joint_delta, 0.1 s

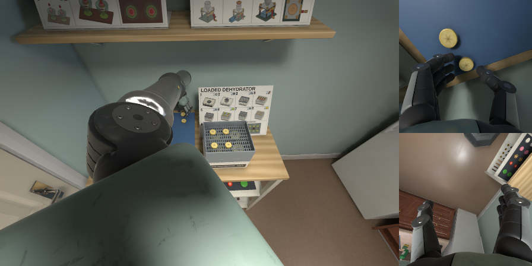R joints -36 139 49 110 -77 36 58, 489 -272 459, 0 0 -100, 0 100 0, 126, tips 0 -75 145, 23 74 147, 0 74 147, -23 74 147. L joints 60 55 -130 17 -37 49 25, 403 767 41, 1 -1 -100, -50 86 -1, 42, tips 0 31 145, 23 -29 147, 0 -29 146, -23 -29 147. Torso joints 923. Base. Head 58 52. Camera 95 65 782, 33 52 -79, 85 -53 0

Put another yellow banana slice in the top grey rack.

R500500500501500500500500 L463482478465568532563497t500498500i500502500m500502500r500502500 B500500500
